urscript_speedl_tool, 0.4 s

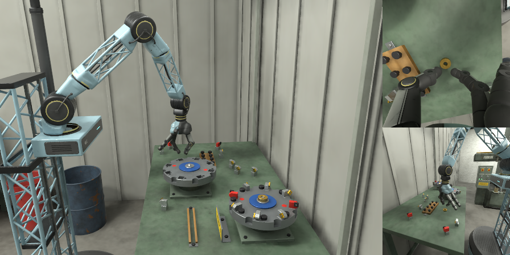R -70 670 1665, 0 100 -2, -94 1 34, 20, tips 0 -23 176, 30 122 160, 0 21 178, -30 125 157. Base. Camera 1595, -1 31 95, 100 3 0

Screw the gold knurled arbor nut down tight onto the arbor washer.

speedl(in_tool([0.001, -0.001, 0.006, 0.00, 0.00, 0.00]), a=5)
rq_move(222)
set_thumb([0.000, 0.000, 0.000])
set_index([0.000, 0.000, 0.000])
set_middle([0.000, 0.000, 0.000])
set_ring([0.000, 0.000, 0.000])
set_base([0.000, 0.000, 0.000])
